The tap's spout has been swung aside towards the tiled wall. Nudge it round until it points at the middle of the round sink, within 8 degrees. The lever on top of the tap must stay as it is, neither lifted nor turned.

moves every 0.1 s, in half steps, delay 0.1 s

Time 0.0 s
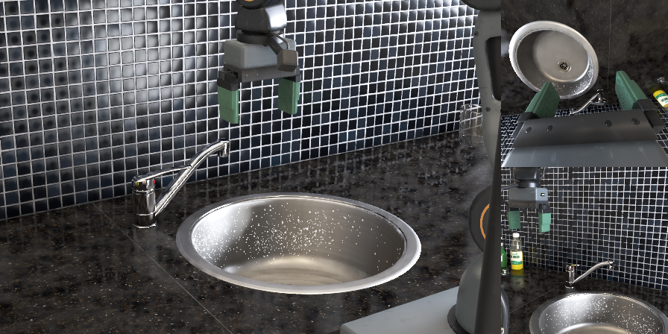C519 R505583556500600500416500446094e577523512

hold
R498502510502496499500
R496506526501488497500
R493512543503480497500
R491516559507474495500
R489520570507470495500
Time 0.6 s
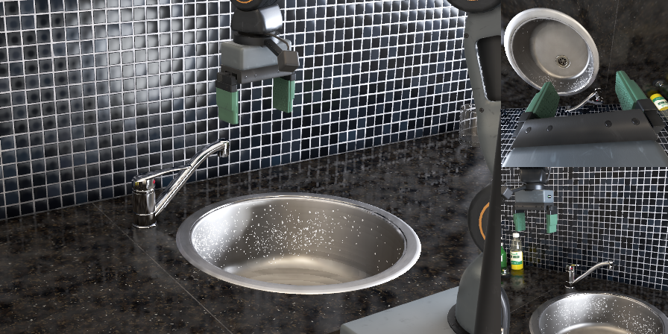C519 R504585563502600502423503437094e574524515

R486522576506466493500
R485524579508464492500
R485524579508464494500
R486526578508464494500
R485528579509464491500
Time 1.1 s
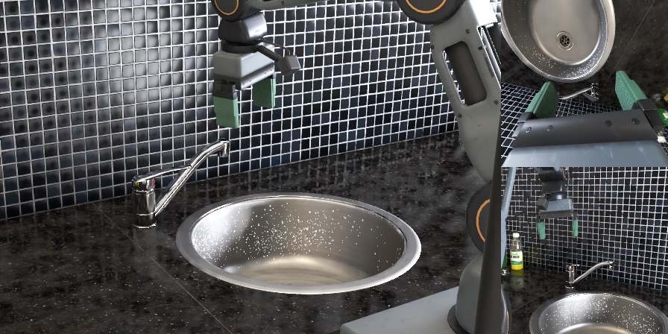C519 R500591584506599509448511416094e563529525

R484528577509464491500
R484530577508464494500
R486532576508464494500
R484534577508462494500
R485534574508464494500
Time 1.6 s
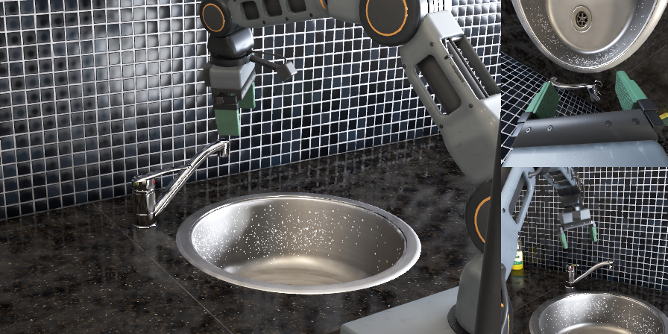C519 R496599605508598519480520404094e554539537

R485538574508464494500
R486540572508464494500
R485542570508464494500
R487546569508464494500
R488552567508464494500
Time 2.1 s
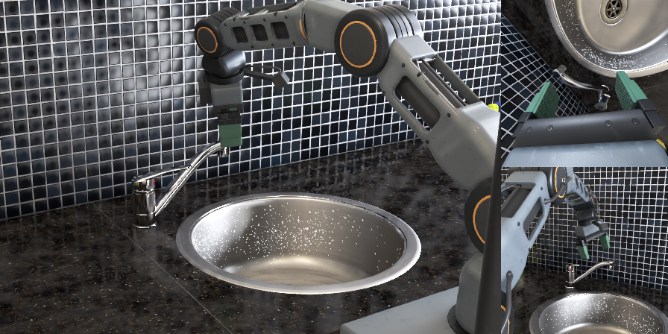C519 R492610625506596528515527405094e547553549

R491554559508464494500
R493552549508468494500
R495546537507478495500
R497542528
R497536519
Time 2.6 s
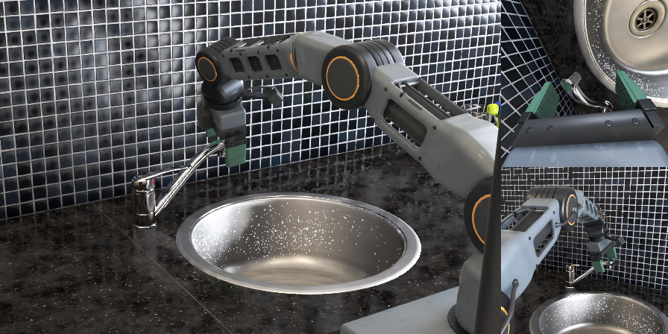C519 R490624638503594535541530414094e544567557

R499528512501500502500
R501518506
hold
hold
hold
hold
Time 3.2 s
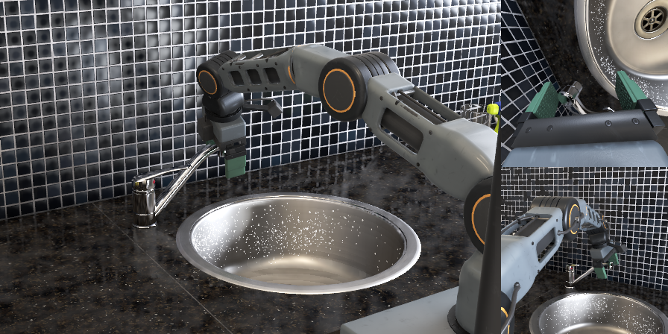C519 R490629641502594535541531414094e543572559

R502502490500504504500
R506506478498508510500
R510504469497512512500
R513502466496514515500
R515500459495516518500
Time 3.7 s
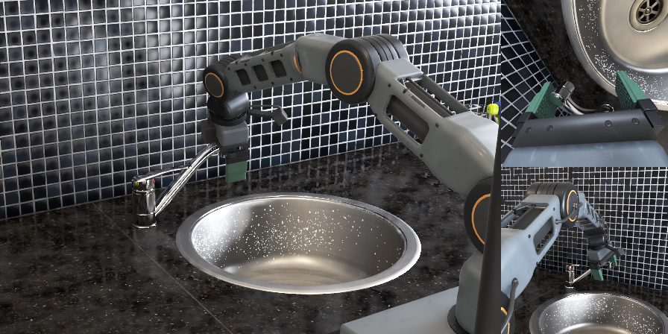C519 R492630636498594534533533411094e545565557

R516498451495518518500
R512498449494520520500
R509498446494520520500
R507498447494520520500
R502498445494520520500
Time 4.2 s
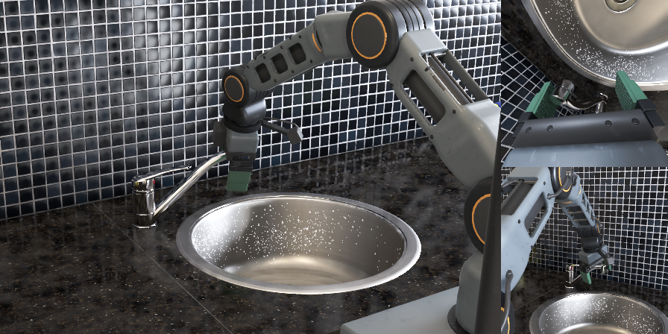C519 R495629623486594531510532406094e551550549

R498496446495518519500
R494496448495518519500
R492496453495516518500
R492498462496514515500
R492498471496510511500
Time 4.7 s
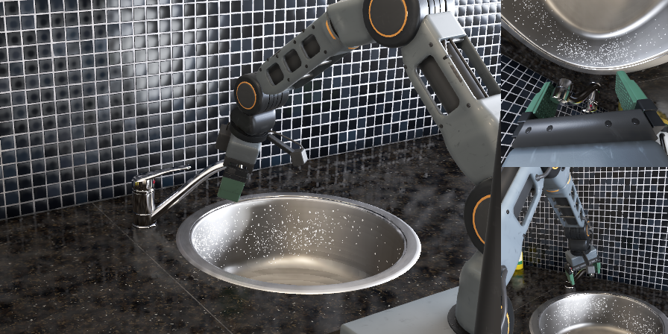C519 R494629609474592530488528405094e556540541

R493498479497508508500
R497500488
hold
hold
hold
R503488507
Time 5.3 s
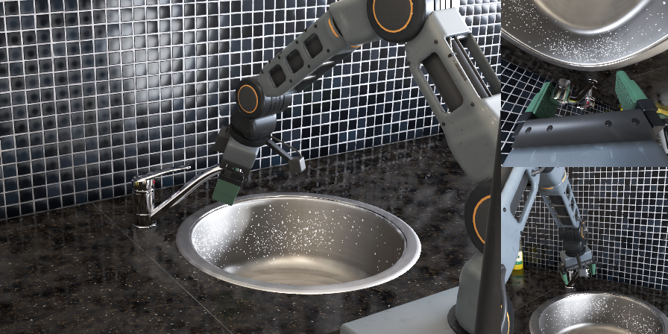C519 R493629605471591530482526405094e557538539

R506474515
R509454511
R510440502
R509428490
R507426482
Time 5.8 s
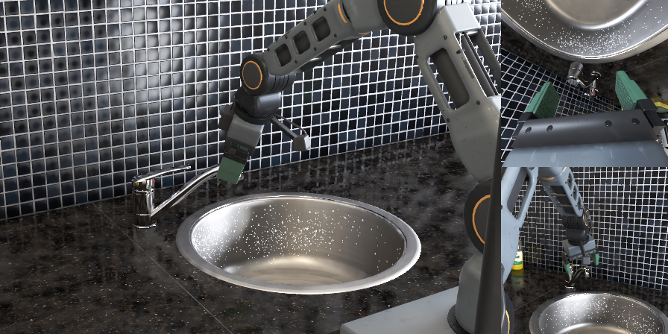C519 R495617606471591530482526405094e560535537

R509424476
R511426475
R510442478
R507458486
R504480494
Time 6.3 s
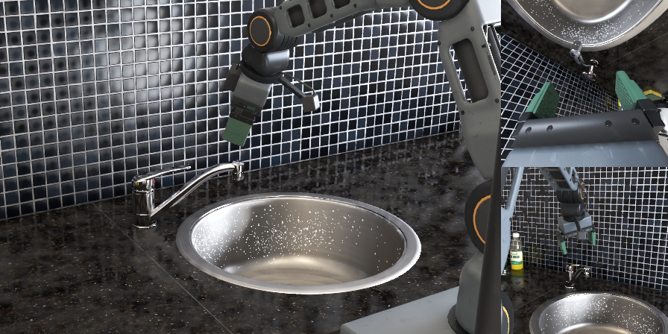C519 R498599600471591530483526405094e567529528

R502494499
R500500500
hold
hold
hold
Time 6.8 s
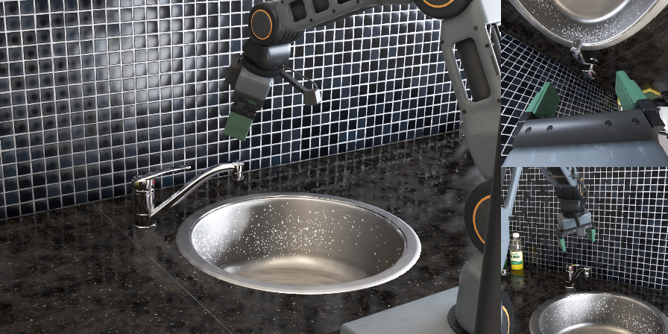C519 R498597600471591530483526405094e568528527

hold
hold
hold
hold
hold
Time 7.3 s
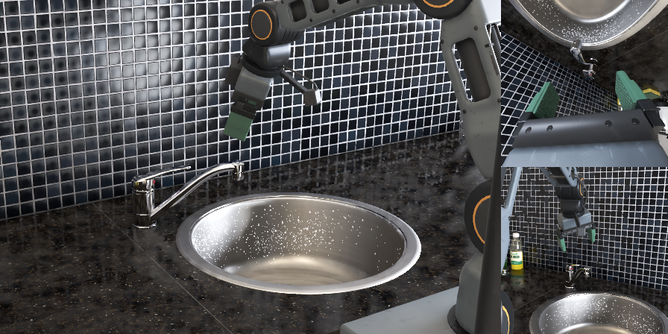C519 R498597600471591530483526405094e568528527

done
